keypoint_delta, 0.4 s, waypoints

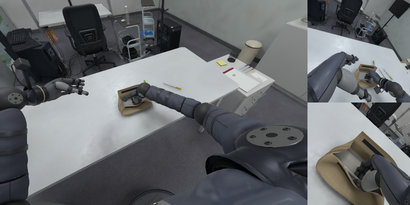R -116 663 545, -1 100 -5, -53 4 85, 6, tips 15 34 124, 21 56 125, 4 53 124, -12 49 122, -28 53 109. L -295 382 405, 80 48 36, 51 -24 -83, 96, tips 15 12 123, 21 -106 124, 4 -106 125, -13 -107 122, -28 -104 102. Camera 678, 0 76 64, 100 0 0

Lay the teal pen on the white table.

R499502502497500504503500495t501507498i500496499m500500500r500500500l500498500 L500500501
